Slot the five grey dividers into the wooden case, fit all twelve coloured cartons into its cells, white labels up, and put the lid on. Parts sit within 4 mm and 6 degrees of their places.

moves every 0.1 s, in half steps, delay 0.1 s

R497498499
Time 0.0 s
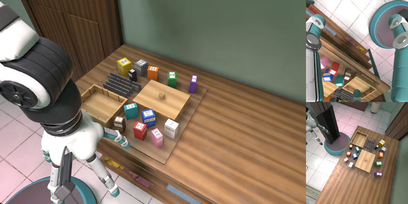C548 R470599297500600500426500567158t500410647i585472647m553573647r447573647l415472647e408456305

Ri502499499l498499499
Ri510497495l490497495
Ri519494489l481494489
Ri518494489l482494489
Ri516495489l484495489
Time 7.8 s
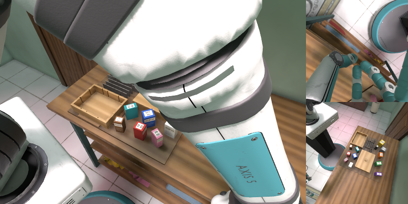C548 R547634273500600500426500567011t500488647i612464629m508512647r492512647l388464629e485491280

R484474527500496500500
R470480556501490502500
R456494585502482503500
R450498605501476504500
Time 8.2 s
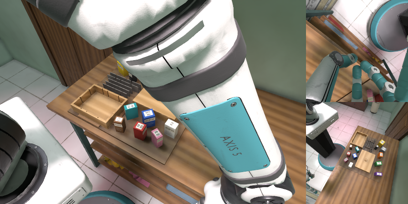C548 R542630285499600500421499561011t500488647i612464629m508512647r492512647l388464629e480487285

R445498613501472504500
R442500615502468506500
R440500616503466508500
R442500618503462508500
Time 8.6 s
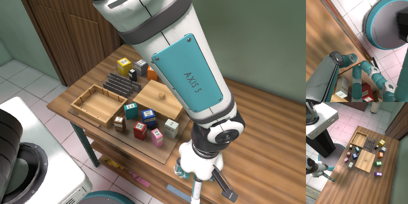C548 R529630310494600499409495541011t500488647i612464629m508512647r492512647l388464629e475485296

R443500617501460509500
R443500617501458509500
R443500617500458507500
R443498617498456508500
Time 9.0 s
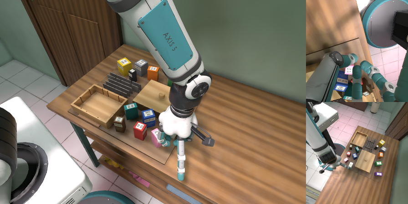C548 R517630336490599496401490512011t500488647i612464629m508512647r492512647l388464629e472486307

R443498617499456510500
R444500619499454510500
R444500619498454508500
R443500617497456507500
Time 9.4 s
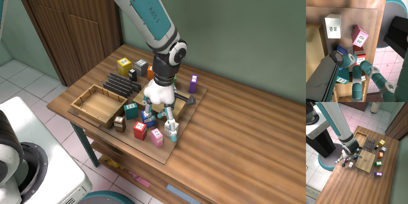C548 R505630361486598489404484478011t500488647i612464629m508512647r492512647l388464629e469490321

R443500617497456507500
R443500617496456508500
R443500617494458506500
R443500617496460505500
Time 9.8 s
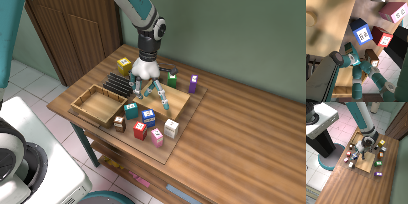C548 R492630387487597480417478449011t500488647i612464629m508512647r492512647l388464629e465498337

R445502616496460505500
R444506614496464505500
R444512614495466503500
R444522611497470502500
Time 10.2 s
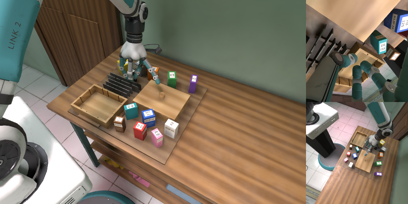C548 R480632413491596472435473429011t500488647i612464629m508512647r492512647l388464629e459511353

R447534608498474501500
R454550593498478501500
R463564578498484501500
R477566549
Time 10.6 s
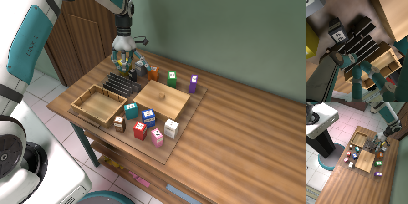C548 R469643434495595468448470420011t500488647i612464629m508512647r492512647l388464629e454532367

R492556520503498501500
R499530503503498501500
R501508497
hold
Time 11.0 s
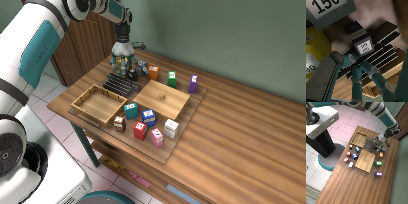C548 R468651437496595468450470419011t500488647i612464629m508512647r492512647l388464629e453540370

hold
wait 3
R502496496
hold
R501498494
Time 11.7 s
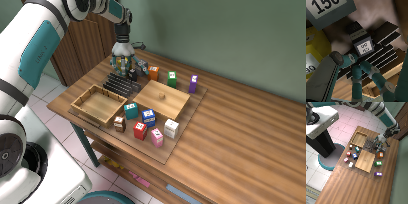C548 R468650437496595469450471419011t500488647i612464629m508512647r492512647l388464629e453540370

hold
R501498497
R497502495
R490512492
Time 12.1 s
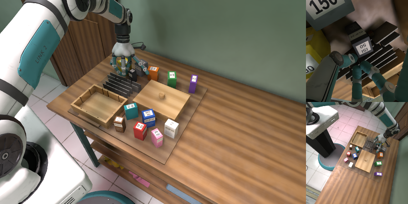C548 R468651437496595469450471419011t500488647i612464629m508512647r492512647l388464629e453540369

R487520492501502502500
R491522494
R498520497
R502514499
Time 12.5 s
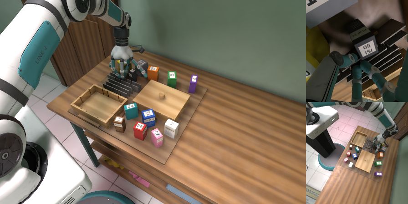C548 R466655436495595469449470419011t500488647i612464629m508512647r492512647l388464629e453542370

R502510499
R501508497
hold
hold
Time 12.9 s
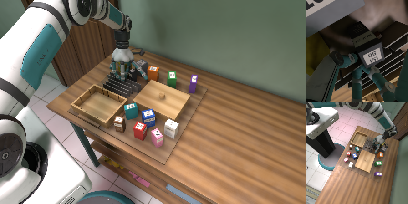C548 R467658436495595469449471419011t500488647i612464629m508512647r492512647l388464629e453544371

hold
Rt500508498m493491494r507491494
hold
Rm493491493r507491493
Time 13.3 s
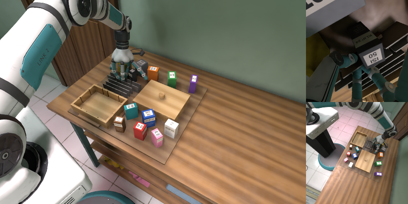C548 R466658436495595469449471419004t500491646i612464629m507509645r493509645l388464629e453543371

Rt500506497m493491493r507491493
Rt500509495
Rt500511494
Rt500512493
Rt500514492
Rt500514491
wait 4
R498496497
hold
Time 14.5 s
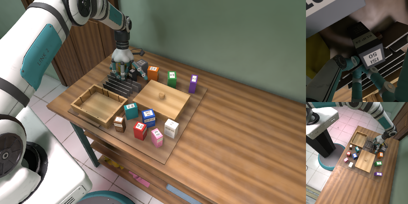C548 R467658436495595469449471419002t500494646i612464629m506508645r494508645l388464629e453543371

hold
hold
R499482496
R499462496
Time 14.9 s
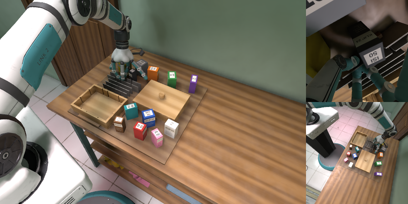C548 R466658436495595469449471419002t500494646i612464629m506508645r494508645l388464629e453542370

R499438491500508500500
R496426483500518500500
R492440474502540499500
R488464464503560498500
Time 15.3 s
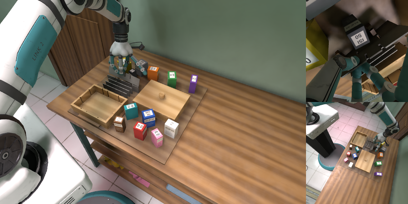C548 R465645434492595470441471424001t500494646i612464629m506508645r494508645l388464629e453530366

R488484460503572498500
R489492462503576498500
R488496464503578498500
R490496466502578496500
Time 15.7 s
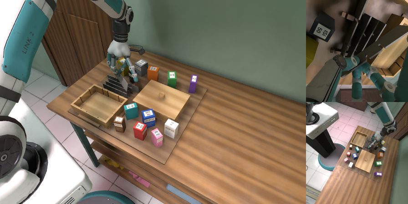C548 R463642426480596481410474466001t500494646i612464629m506508645r494508645l388464629e455518359

R490498466502578496500
R491498468502578496500
R489496469501578494500
R489496469499578496500
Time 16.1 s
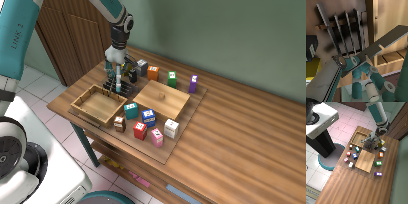C548 R460642420476597496405478522001t500494646i612464629m506508645r494508645l388464629e455508352

R489498469499578496500
R490498471499578496500
R488498472497578495500
R489498469497578495500
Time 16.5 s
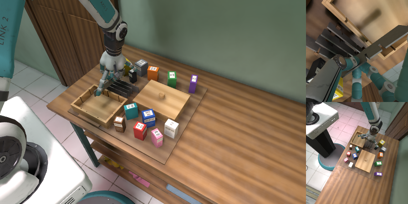C548 R458642414481598508433481572001t500494646i612464629m506508645r494508645l388464629e452501346

R488498467498578497500
R488496467496578498500
R487496470496574498500
R487498470496570498500
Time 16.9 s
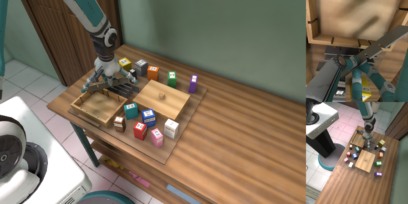C548 R455642408491599514484485598001t500494646i612464629m506508645r494508645l388464629e448496341

R488498467496568501500
R487498466496566501500
R489498469497558499500
R487498470497548499500
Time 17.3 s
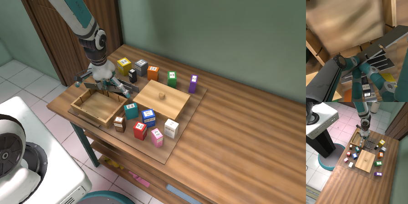C548 R453642402499599514533487594001t500494646i612464629m506508645r494508645l388464629e445494339

R493498478498530501500
R498498489498512501500
hold
hold
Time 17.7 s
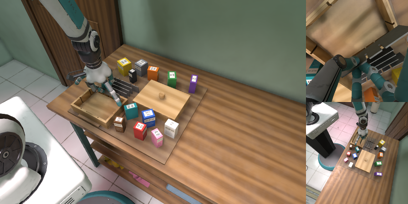C548 R452642398501599512550489586001t500494646i612464629m506508645r494508645l388464629e444493338

hold
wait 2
R499500498502502499500
hold
R501498497500500500500
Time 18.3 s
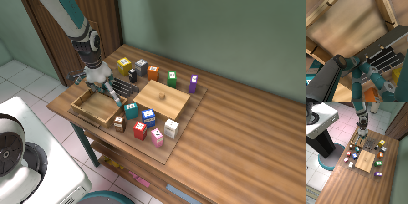C548 R452642399501599513550488586001t500494646i612464629m506508645r494508645l388464629e443493338

hold
hold
R501502497492500503500
R501506497479502509500
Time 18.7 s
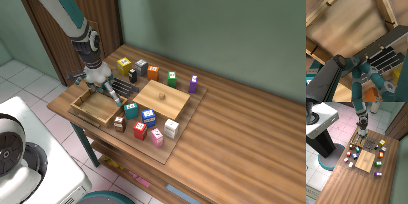C548 R452642398501599512550489586001t500494646i612464629m506508644r494508645l388464629e444493339

R502508499479504509500
R501508497
R501506494498500501500
R501504494
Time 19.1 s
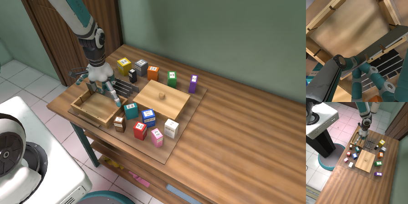C548 R452644398497600501552501586001t500494646i612464629m506508645r494508645l388464629e445496342

R502504499
R503502501
R504500502
R504500502500502500500
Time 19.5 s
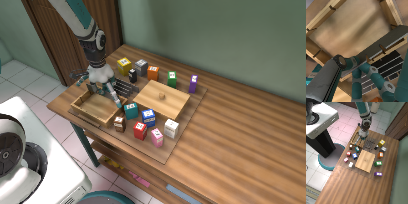C548 R452645398496600501552501586001t500494646i612464629m506508644r494508645l388464629e446497343

R501502502501502502500
R499506498502498503500
R499508496
R499508496502498503500
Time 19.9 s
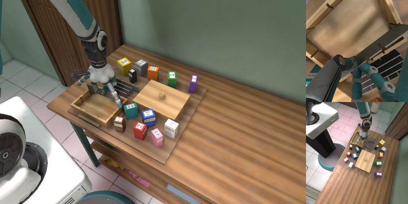C548 R452647399495600501551501586001t500494646i612464629m506508644r494508645l388464629e446498344

R498504497
R498502494503502501500
R497500492
R497498492501504502500
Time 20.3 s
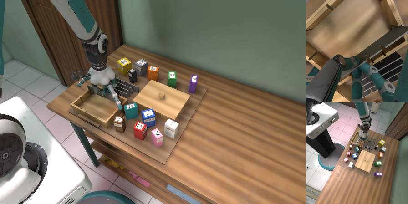C548 R452648398494600503552501586001t500494646i612464629m506508644r494508645l388464629e446498344

hold
R501500497501500502500
R503500501501496502500
R504500502501496502500
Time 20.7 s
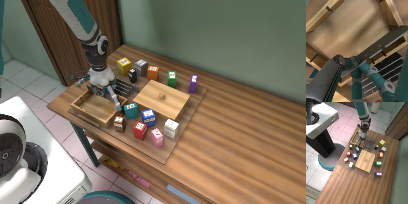C548 R452648398493600503552501586001t500494646i612464629m506508644r494508645l388464629e447498344

R503500501501498502500
R502500496502500503500
R502500496
hold
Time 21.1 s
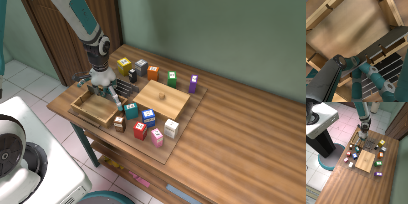C548 R452649398491599504551501586001t500494646i612464629m506508644r494508645l388464629e448499344

hold
R501500497
R501506497
R501514497501500502500
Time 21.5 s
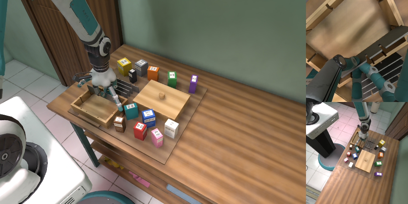C548 R452649398491599504551501586001t500494646i612464629m506508644r494508645l388464629e448499345

R501520497
R501522497
R501520497
R499518498
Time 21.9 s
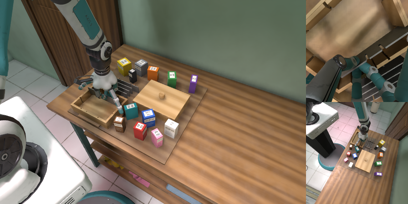C548 R452654398490599504551501586001t500494646i612464629m506508644r494508645l388464629e449502348

R499514498
R501506497
hold
hold
